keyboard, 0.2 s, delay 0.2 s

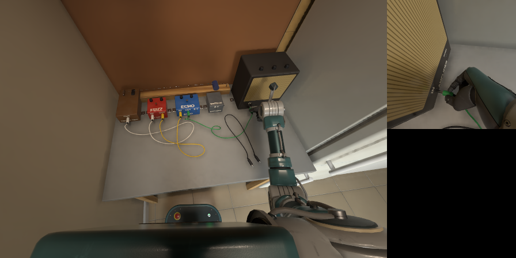R 317 626 487, -41 71 57, 90 43 10, 1, tips 15 35 124, 16 58 126, 7 45 63, -10 43 56, -22 42 51. Base. Head -1 59. Camera 669, 0 86 51, 100 0 0

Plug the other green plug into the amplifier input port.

> a1 w5 x1
